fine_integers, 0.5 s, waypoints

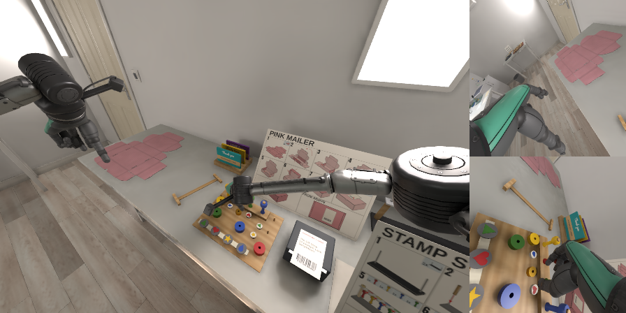R 513 62 67, 14 -23 -96, 84 54 -1, 17, tips 15 24 125, 15 70 125, 7 43 74, -10 40 66, -21 39 59. L 427 452 327, 1 0 -100, -42 -91 -1, 96, tips 15 12 123, 24 -106 124, 6 -107 125, -10 -40 66, -21 -39 59. Base. Head 9 31. Camera 121 14 570, 80 13 -58, 15 -99 -1
51262,6209,6693,13883,25453,-2012,1722,1452,2418,12455,1494,6962,12520,655,4320,7362,-994,4014,6552,-2134,3944,5930,42681,45183,32714,-30660,6685,-146,9600,1533,1240,12293,2371,-10625,12412,626,-10666,12510,-1001,-3985,6596,-2123,-3886,5926,0,0,0,1497,5497

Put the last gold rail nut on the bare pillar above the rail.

51272,6433,1954,13971,25340,-1954,1762,1457,2389,12431,1470,6990,12522,647,4328,7355,-1043,4030,6540,-2107,3945,5969,42677,45165,32746,-30659,6682,-149,9600,1617,1231,12283,2376,-10622,12417,547,-10627,12502,-1004,-3990,6611,-2095,-3888,5925,1,0,0,1485,5496
